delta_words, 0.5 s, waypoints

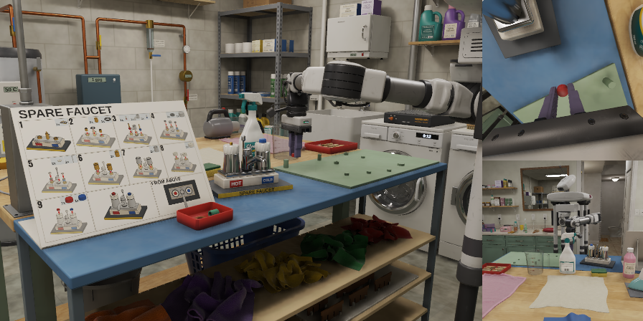R 177 263 1362, 0 100 -1, -42 0 91, 20. Base. Camera 1208, 0 21 98, 100 -1 0

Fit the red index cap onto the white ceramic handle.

R left 132 up 90 near 99 tipaway 0 close 20 B500500500
